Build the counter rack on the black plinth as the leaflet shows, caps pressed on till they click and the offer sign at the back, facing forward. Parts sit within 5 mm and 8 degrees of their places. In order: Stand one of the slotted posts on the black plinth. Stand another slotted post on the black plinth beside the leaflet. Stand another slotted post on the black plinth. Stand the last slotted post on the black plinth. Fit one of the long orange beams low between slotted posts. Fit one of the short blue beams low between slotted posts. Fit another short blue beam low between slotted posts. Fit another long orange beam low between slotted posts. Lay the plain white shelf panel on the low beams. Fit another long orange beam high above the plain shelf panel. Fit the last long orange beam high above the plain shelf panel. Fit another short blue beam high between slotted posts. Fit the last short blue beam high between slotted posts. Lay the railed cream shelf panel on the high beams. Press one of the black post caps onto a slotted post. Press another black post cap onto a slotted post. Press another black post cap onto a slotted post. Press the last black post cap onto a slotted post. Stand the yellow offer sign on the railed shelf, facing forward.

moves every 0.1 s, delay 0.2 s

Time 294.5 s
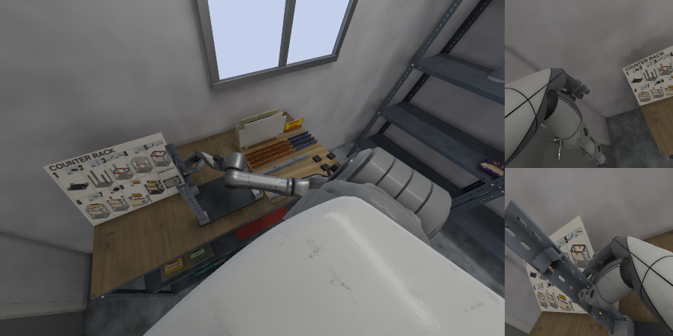C554 R427646355416533457454499589018t516533634i525568636m506567635r489568632e563632321 L337540245500600500567500426104t509510633i525388635m507387635r489387631e369531149 E458553

R526494511501501499500
R530499510503502498500
R537505510505504496500
R545508511506505493500
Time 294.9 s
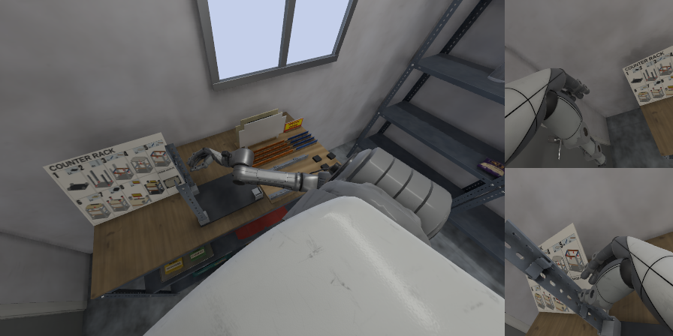C554 R435644359416534457454499589018t516533634i525568636m506567635r489568632e571627324 L337540245500600500567500426104t509510633i525388635m507387635r489387631e369531149 E458553

R552510513507505491500
R554511514508505490500e537484491
R554512514508505489500e535482491
R554512514508505488500e533481491
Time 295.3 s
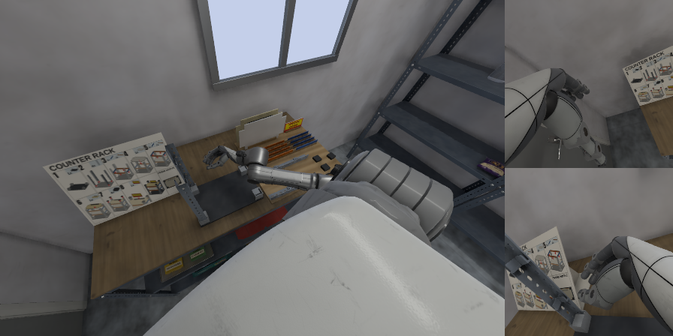C554 R453648365417545466460496591018t516533634i525568636m506567635r489568632e584624320 L337540245500600500567500426104t509510633i525388635m507387635r489387631e369531149 E458553

R554511514508504487500
R553511514507504485500
R553511514507503484500
R553512514506502484500
